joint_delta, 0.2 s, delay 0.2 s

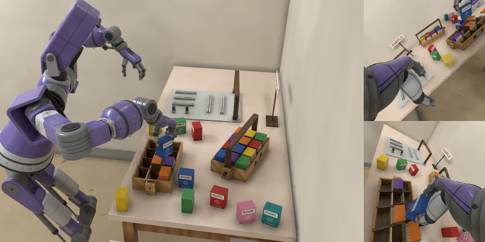R joints 138 60 -107 114 93 -51 13, 499 -159 188, -1 -1 -100, 74 67 -1, 52, tips 15 12 125, 24 79 125, 7 79 126, -10 43 55. L joints 109 111 -67 131 104 -64 -1, 342 363 222, 0 0 -100, -92 38 0, 74, tips 15 -2 124, 23 -91 125, 6 -91 125, -10 -40 66. Torso joints 431. Base. Camera 521 -1425 1064, 3 85 -53, 100 -4 0

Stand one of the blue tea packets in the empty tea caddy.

R404324571346638507235485t501520497i499490499m500489498r500500501 L500501500500501500499501t500500500i500500500m500499500r500500500 B500500500
